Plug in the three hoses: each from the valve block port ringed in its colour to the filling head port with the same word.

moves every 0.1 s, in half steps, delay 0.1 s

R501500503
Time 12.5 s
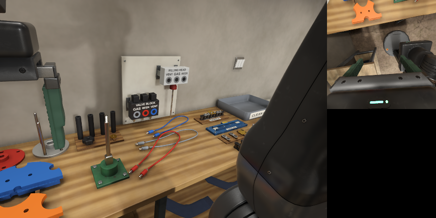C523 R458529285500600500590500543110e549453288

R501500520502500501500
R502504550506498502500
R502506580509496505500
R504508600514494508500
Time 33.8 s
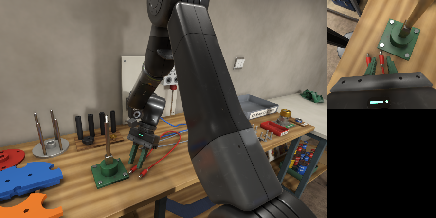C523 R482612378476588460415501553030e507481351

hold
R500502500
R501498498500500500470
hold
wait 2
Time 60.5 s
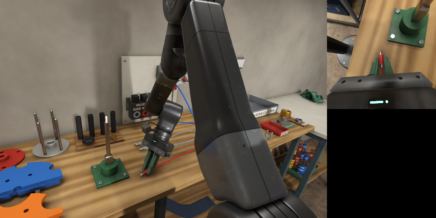C523 R493612375468588465427500568014e515478351

R484448530500526500500
R486456531500534500500
R487464529500536500500
R489470530500536500500
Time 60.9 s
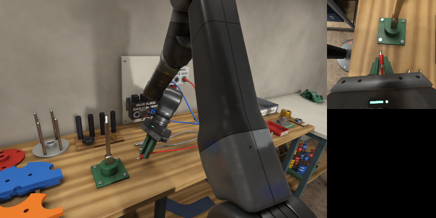C523 R490601382463588471438500579014e518473345

R490474532500536500500
R492478533502536501500
R492482533502536501500
R492484531499538502500
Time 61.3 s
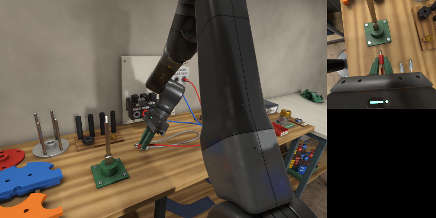C523 R487596389457588482461500592014e520470342

R494486532499538502500
R496490533500536500500
R495492535500536500500
R495494535500536500500
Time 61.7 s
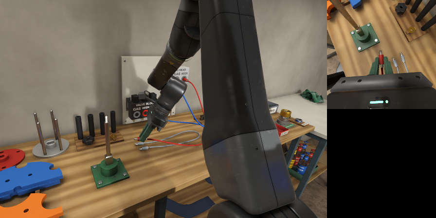C523 R486593397453588494488500599014e521469340

R496494533502536501500
R498496533502536501500
R500496534500536500500
R500496534500536500500
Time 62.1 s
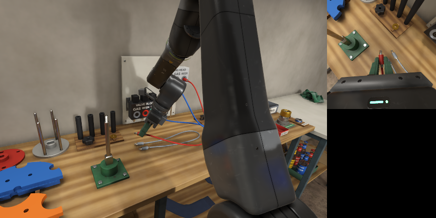C523 R485592404453588507515500599014e521469340

R500496534500536500500
R502496535503536499500
R504496536503536499500
R505496536500536500500
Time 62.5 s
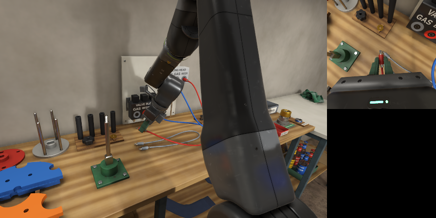C523 R485592412457588519541500591014e520469340

R505496536500536500500
R507496537500536500500
R509496538502538501500
R515498540502538501500
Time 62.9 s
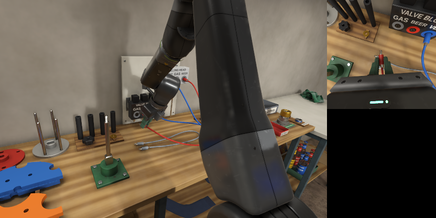C523 R486591420463588530563500578014e518470341

R516498542500536500500
R519498546500534500500
R517498550500532500500
R511498556502522501500
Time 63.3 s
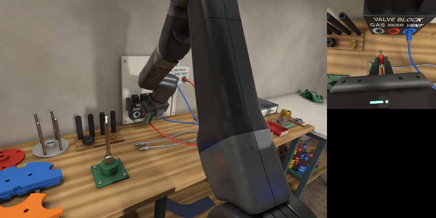C523 R490591430472588539581500558014e516472343

R502500561
R495500552
R493498536
R494496515
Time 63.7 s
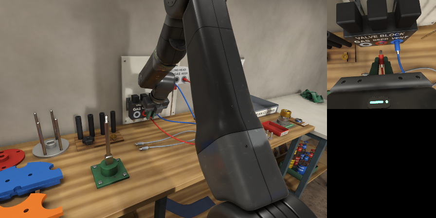C523 R491591442476588541587500550014e515477349

hold
R499498497
hold
hold
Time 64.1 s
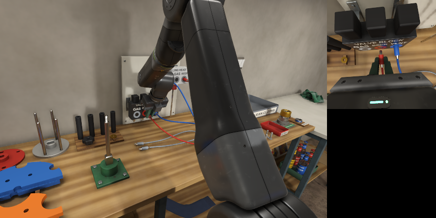C523 R490591444476588542587500550014e514478351

hold
hold
hold
hold
